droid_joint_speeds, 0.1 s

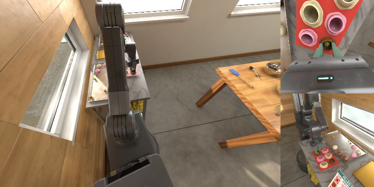R joints 17 53 76 0 51 -26, 581 -225 48, 0 0 -100, 16 -99 0, 30. Torso joints 462. Base. Camera -101 -27 692, 52 -21 -83, -37 -93 0

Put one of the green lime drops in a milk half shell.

[0.00, 0.00, 0.00, 0.00, 0.00, 0.00, 0.73, 0.000, 0.000, 0.000, 0.00]
